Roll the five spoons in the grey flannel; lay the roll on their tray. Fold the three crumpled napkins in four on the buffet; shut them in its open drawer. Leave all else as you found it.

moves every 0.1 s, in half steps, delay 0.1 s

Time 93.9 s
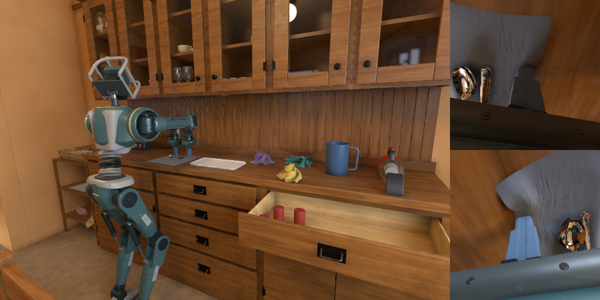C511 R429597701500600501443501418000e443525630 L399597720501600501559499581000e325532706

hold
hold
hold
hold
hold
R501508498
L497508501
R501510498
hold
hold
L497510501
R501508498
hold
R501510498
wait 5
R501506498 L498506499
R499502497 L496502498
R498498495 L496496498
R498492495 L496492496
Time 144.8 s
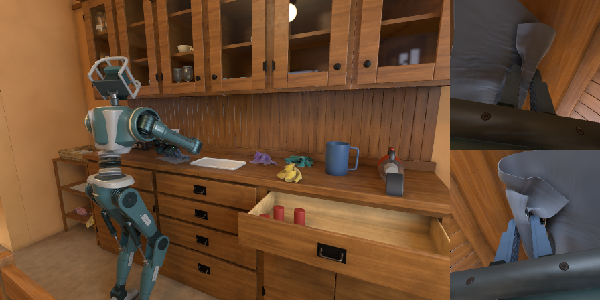C511 R414591687538572558460570440016e451559608 L391592705538572558540431560014e307536709

R501508503496500503500 L501502503
R502506501 L501500503499500502500
R497504496496500503500 L499500497496500503500
R496502491496500503500 L496500491496500503500
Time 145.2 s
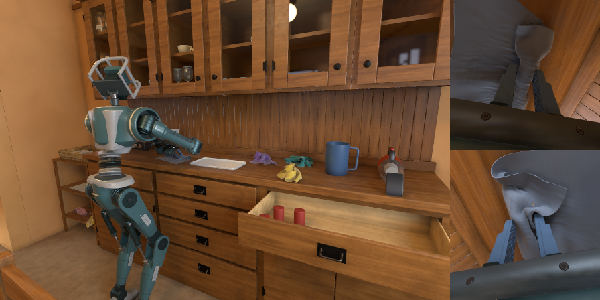C511 R414593687537573557460568439026e451559608 L391593705537573557540432561023e307536709

R494500490495500502500 L493502487495500502500
R491502487494500504500 L491502487494500504500
R489500486496500504500 L491500487494500504500
R491500487496500504519 L491500487496500504523
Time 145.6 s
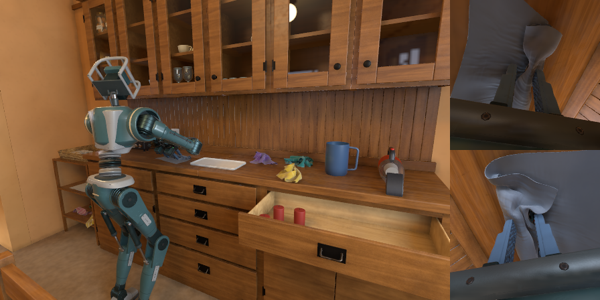C511 R412593685535576554458565436026e450560608 L390593702536576554542436564023e306536709

R495498493494500504500 L493498492496500504500
R497498496494500504500 L497496496494502504500
R498496499495500502500 L500494500494500504500
R498496499494500504506 L500494500494500504507
